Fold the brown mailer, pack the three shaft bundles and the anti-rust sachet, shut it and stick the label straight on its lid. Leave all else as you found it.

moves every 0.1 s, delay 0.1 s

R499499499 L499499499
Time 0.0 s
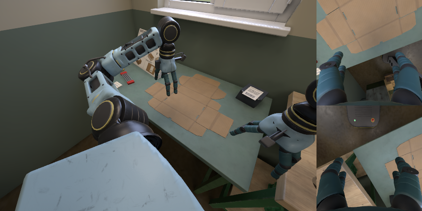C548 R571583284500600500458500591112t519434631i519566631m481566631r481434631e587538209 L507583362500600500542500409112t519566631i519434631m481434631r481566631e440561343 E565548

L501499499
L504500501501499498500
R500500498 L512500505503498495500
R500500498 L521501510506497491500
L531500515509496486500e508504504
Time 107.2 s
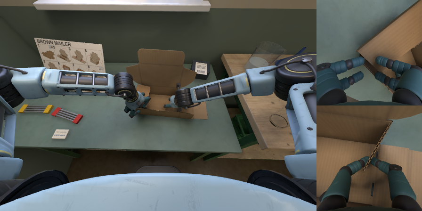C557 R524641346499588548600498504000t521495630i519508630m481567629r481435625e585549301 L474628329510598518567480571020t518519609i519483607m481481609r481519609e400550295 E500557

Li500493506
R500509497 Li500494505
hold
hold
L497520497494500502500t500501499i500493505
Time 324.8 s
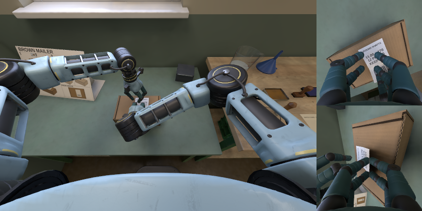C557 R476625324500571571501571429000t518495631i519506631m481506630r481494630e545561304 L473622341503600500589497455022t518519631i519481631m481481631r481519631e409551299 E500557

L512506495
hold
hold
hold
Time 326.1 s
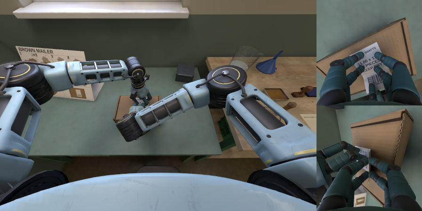C557 R476625324500571570501570429000t518495631i519506631m481506630r481494630e545561305 L476629340501600500589500455022t518519631i519481631m481481631r481519630e413555301 E500557

hold
R501497498t500505498i500493497m500496498r500505498 Li500500501
R501496497t500501500i500501500m500499500r500499500 L500506499500500501500
R501495497t500498500i500502500m500502500r500498500
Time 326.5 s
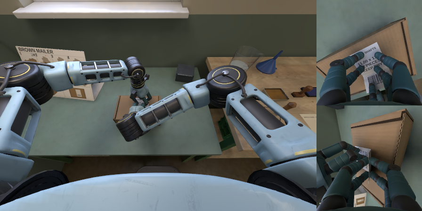C557 R476625324500571570501570429000t518494631i519507631m481507630r481494630e545561305 L476629340501600500589499455022t518519631i519481631m481481631r481519631e413555301 E500557

Rt500495500i500504500m500504500r500496500 Lt500500499i500499501
R501496498t500488500i500508499m500510500r500489500
R501496498t500487500i500512498m500515500r500487501
R501496497i500511497m500515499r500491500
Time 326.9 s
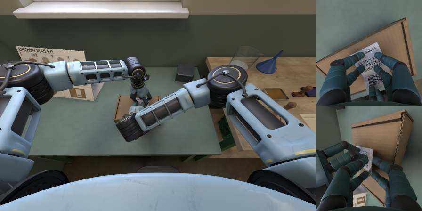C557 R476625324500571571501571429014t518486631i519517633m481515631r481487630e546561305 L476629340500600500589500455021t518519630i519482630m481481631r481519631e413555301 E500557

R500496496t500495500i500507497r500495500 Lt500500501i500498502
R500495490t500495500m500501500
R502494484t500495501i500501498m500496501
R510491479497500500500t500495500i500500498 Li500497502r500500501
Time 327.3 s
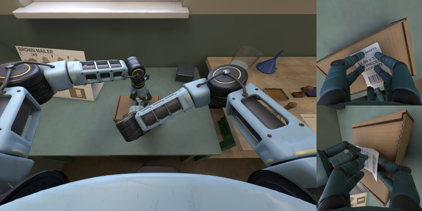C557 R476624323500571571501571429028t518481631i519525631m481525631r481480631e545560304 L476629340500600500590500455020t518519631i519483631m481481631r481519631e413554301 E500557

R521488479494500500500t500497500i500499498
R538482487490501500500t500501500i500498498m500498500 Li500494502
R552477497486501500500i500497499
R562476506484501500500i500497501m500496498e574478500 Li500493502r500498500
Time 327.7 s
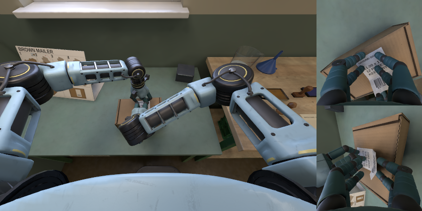C557 R483621319499575566501566425029t518478631i519524629m481524633r481479631e556558306 L477628340501600500589499455020t518520631i519484631m481481631r481521632e413555301 E500557

R567477510483501500500m500493497e580475493 Li500497501
R569478510483501499500m500488496 Li500501499r500492499
R570479510484501499500i500499501m500484496 Lr500487499
R571481509484500499500m500480495 Lr500482498
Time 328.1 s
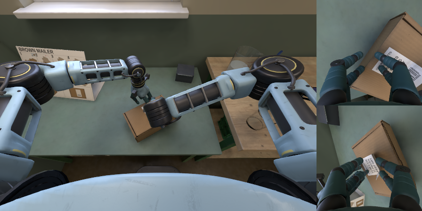C557 R503615321499586552500552414026t518479631i519521630m481533633r481479631e580551303 L477628340502600499589498455023t518519631i519480632m481481631r481531632e413555302 E500557

R567483508485500499500m500480495 Lr500486498
R548489506489500500500m500489497 Lr500489499
R526494502m500502501 Lr500492499
Rm500506502
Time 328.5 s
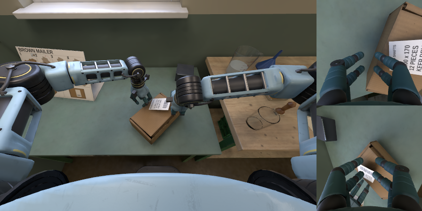C557 R521610323499592539500539408025t518479631i519521631m481514629r481479631e597548293 L476629340501600499589499455022t518519631i519481631m481481631r481516630e412555302 E500557

Rm500506502 L495505500r500496500
Lr500501501
Lr500505501
Lr500506501
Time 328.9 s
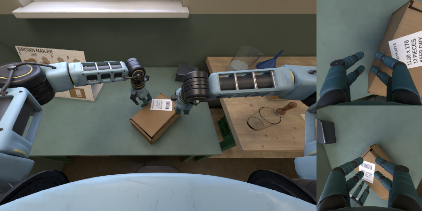C557 R523609323499593537500537407025t518479631i519521631m481520631r481479631e599548292 L476630340500600500589500455022t518519631i519481631m481481631r481513630e413555301 E500557

hold
R500500498 Lr500504501
hold
Lr500504501
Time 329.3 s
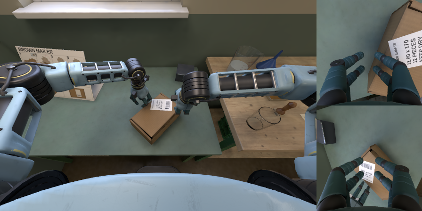C557 R523609323500593537500537407025t518479631i519521631m481520631r481479631e599548292 L476630340500600500589500455022t518519631i519481631m481481631r481517631e413555301 E500557

Lr500504501
Lr500505501
hold
Lr500505501
L500500501500503500500r500505501
L501500505500509500500r500505501
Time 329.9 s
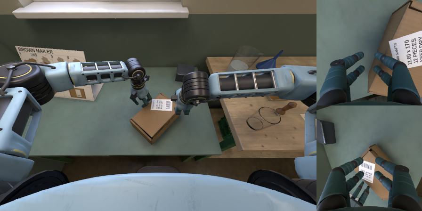C557 R523609323500593537500537407025t518479631i519521631m481520631r481479631e599548292 L476630340500600500589500455022t518519631i519481631m481481631r481518631e413555301 E500557

L502500509500515500500r500505501
L502500512500518500500
L504500513500520500500r500499500
L507500513501520500500
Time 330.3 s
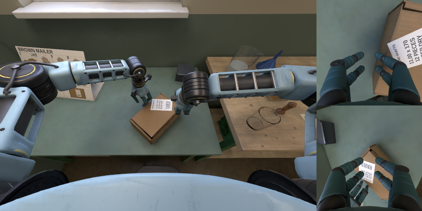C557 R523610323500593537500537407025t518479631i519521631m481520631r481479631e599548292 L476630344500600499579500439022t518519631i519481631m481481631r481522632e415555302 E500557

L510500514501520500500r500497500
L513500514501520500500
L512500511500517500500
L509500506
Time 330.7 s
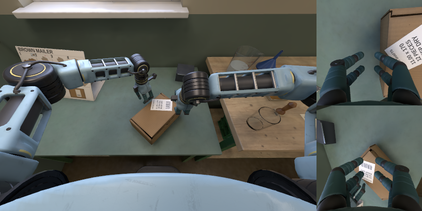C557 R523610323500593537500537407025t518479631i519521631m481520631r481479631e598548292 L480630349499600499563500422022t518519631i519481631m481481631r481519632e421556304 E500557

L506500500
L504500497
L504500495
L504499495
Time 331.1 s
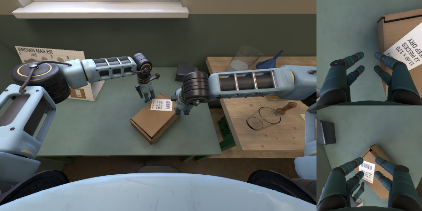C557 R523609323500593537500537407025t518479631i519521631m481520631r481479631e599548292 L482630348500600500561500421021t518518631i519481631m481481631r481519632e422556304 E500557

L504499496
Lt500503500
hold
Lt500504501
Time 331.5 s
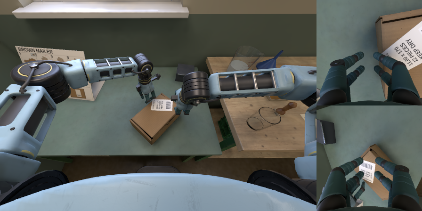C557 R523610323500593537500537407025t518479631i519521631m481520631r481479631e599548292 L483630348500600500561500421020t518516630i519481631m481481631r481519632e423556304 E500557

L501500498t500505501
hold
R501500499500499500500t500494500i500506500m500507500r500494500 L500499499t501506502
R501500501501492501500t500492500i500507500m500508500r500493500 L496492503
R502500503501485503500t500494500 L492483506t501507502
R502501505501479504500 L492471505501498500500
R503501507501477505500 L494463499501494500500t500499500
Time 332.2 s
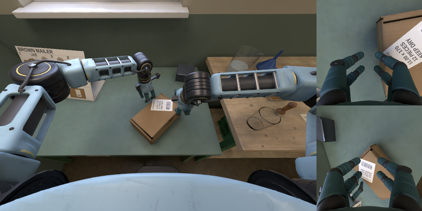C557 R524610323495593538508538408039t518472631i519527631m481527631r481473631e602549289 L481627349500600500561500421026t519522632i519481631m481481631r481519632e421555304 E500557

R502501507501476505500e519500481 L497468490500487500500t499497499
R502501507502476506500 L500478484500481500500t499497499
R501501507502476506500 L501489480499477500500
R502501507501476506500 L502495478500475500500t500499500e492494498
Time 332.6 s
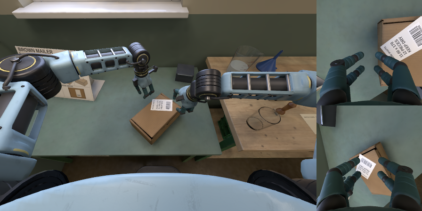C557 R524610326477591535533541415040t518472631i519528631m481528631r481472631e608549284 L480618346500600501574500433023t518520631i519481631m481481631r481519632e418550303 E500557

R502501507501476505500 L502497478499474500500e492495498
R502501507501476505500e507501492 L501497478500474500500e493495497
R501501507501476506500e507504491 L501498478500474500500e492498497
R501501508501476506500 L501498478500475500500e493498497
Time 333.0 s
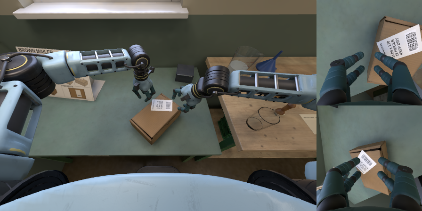C557 R524611329464589527552543426040t518472631i519528631m481528631r481472631e611550280 L481617339500600501590500457023t518519631i519481631m481481631r481519632e415549302 E500557

R501501508502476506500e503502497 L502498477499475500500e494498498
R502501508502476506500e502506497 L502498477499475499500
R502501508502476506500 L502498477499474499500
R501501508502476506500 L501498478500474500500
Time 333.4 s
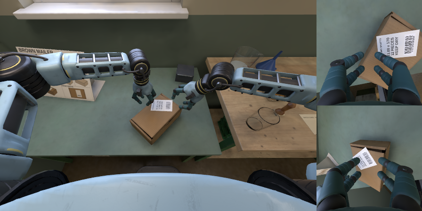C557 R524612331454587518565547441040t518472631i519528631m481528631r481472631e612552278 L482617333500600501598500480023t518519631i519481631m481481631r481519632e412549301 E500557

R501501508502476505500 L502498479499474500500
R500501507501476505500 L502500479499475500500
R501501507501476505500 L503501480498475499500
R500501507501476506500 L504502481498475499500
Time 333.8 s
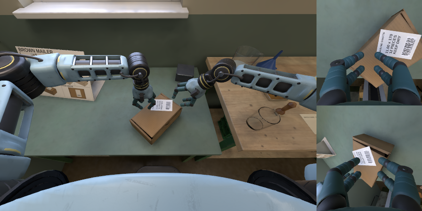C557 R525612334445583504577553463040t518472631i519528631m481528631r481472631e611554280 L483617325501600500599499513023t518519631i519481631m481481631r481519632e411548300 E500557

R500501508502476506500 L505503482497474499500
R500501508502476506500 L505504483497474499500
R500501508502476505500 L505505483496475499500
R500502508502476505500 L505505483496475499500e499502500
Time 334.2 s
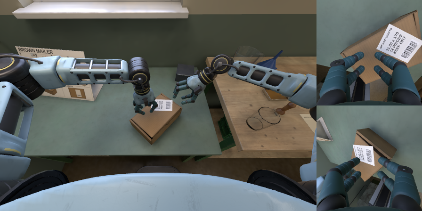C557 R525613336440580491580558482040t518472631i519528631m481528631r481472631e607557284 L484618320502600498593499537023t518519631i519481631m481481631r481519632e411550300 E500557

R500502507501476505500 L505504483496475498500e500501500
R500502507501476505500 L505504483497475498500
R499503507501476505500 L505504484497475498500
R499504507501476505500 L505505483497475499500
